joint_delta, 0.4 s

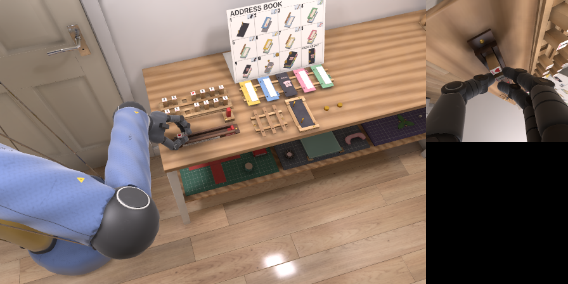R joints 72 31 -119 114 -30 -66 81, 682 -49 61, 65 8 -75, 30 89 35, 7, tips 0 -14 176, 15 19 178, -15 12 176. Torso joints 907. Base. Camera 667 -684 1067, 10 50 -86, 98 -22 -2

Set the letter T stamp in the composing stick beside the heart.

R500498490497518501490493t500506497i500490497m500499499 B500500500
